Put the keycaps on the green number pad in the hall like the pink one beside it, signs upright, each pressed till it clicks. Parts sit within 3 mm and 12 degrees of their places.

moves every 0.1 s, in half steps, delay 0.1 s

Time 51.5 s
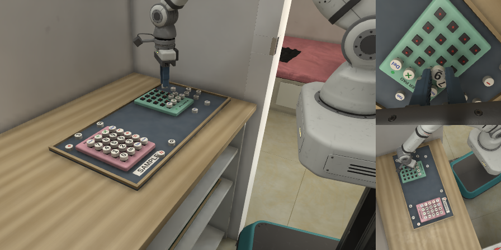C530 R485595486500600500476500597019e540471458

R512508465500556500500
R506504484499532499500
R504504496
hold
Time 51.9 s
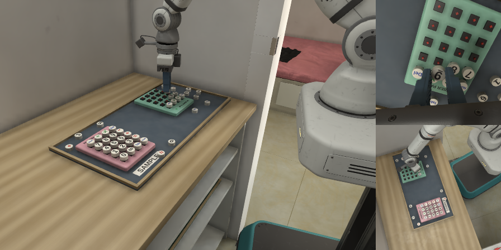C530 R487596480500600500510500599019e540468454

hold
hold
R499516501500486500500
R499528501500476500500
R499534501500480500500
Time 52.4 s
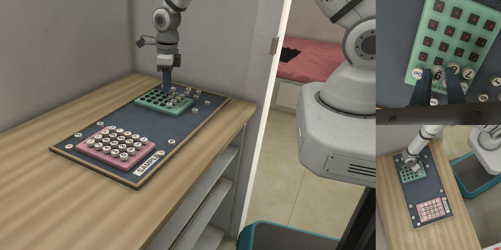C530 R487597480500600500507500600019e540469454

R500528503
R501524501
R501522501
R501516501
